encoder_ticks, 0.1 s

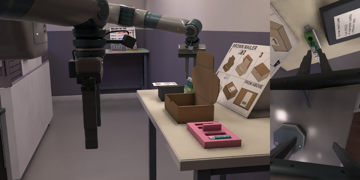R joints -2 86 -13 144 -104 85 -125, 323 -411 127, 0 0 -100, 0 -100 0, 128. L joints 82 37 -94 66 -115 88 -68, 754 437 105, 8 40 -91, -98 18 0, 24. Torso joints 828. Base. Camera 375 -1050 350, 6 98 -20, 100 -7 -2
2031,3030,1905,3687,868,3012,626,128,2980,2468,977,2804,737,3046,1275,24,828,0,0,2048

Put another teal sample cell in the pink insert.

2030,3031,1905,3688,868,3011,627,128,2957,2451,969,2789,719,3017,1277,38,828,0,0,2048
